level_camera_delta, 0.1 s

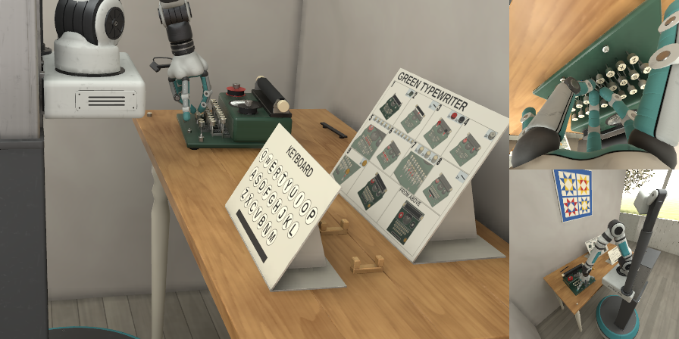R -118 507 1926, 25 97 5, 95 -26 19, 10, tips 0 -10 146, 113 -36 129, 10 14 146, -6 9 146, -111 -36 130. Base. Camera 580, 2 33 94, 100 -7 0

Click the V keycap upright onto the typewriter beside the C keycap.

R500500500500500500497t500500501i500500500m498497501r501499501l499499499 B500500500
